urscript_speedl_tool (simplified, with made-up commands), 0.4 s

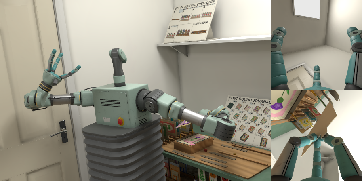R 305 558 1916, -49 30 82, -39 -92 11, 0, tips 0 -7 146, 5 4 145, -5 4 145. L -359 77 1564, 64 -75 16, 76 64 -8, 142, tips 0 82 147, 71 -41 147, -71 -41 147. Base. Camera 756, -2 17 98, 99 11 0

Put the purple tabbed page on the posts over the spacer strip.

right: speedl(in_tool([0.044, -0.090, -0.026, -0.07, -0.13, 0.40]), a=5)
right: rq_move(210)
right: set_thumb([0.000, 0.000, 0.000])
right: set_index([0.000, 0.000, 0.000])
right: set_middle([0.000, 0.000, 0.000])
left: speedl(in_tool([0.002, 0.000, -0.001, 0.00, 0.00, 0.00]), a=5)
left: rq_move(0)
left: set_thumb([0.000, 0.000, 0.000])
left: set_index([0.000, 0.000, 0.000])
left: set_middle([0.000, 0.000, 0.000])
set_base([0.000, 0.000, 0.000])
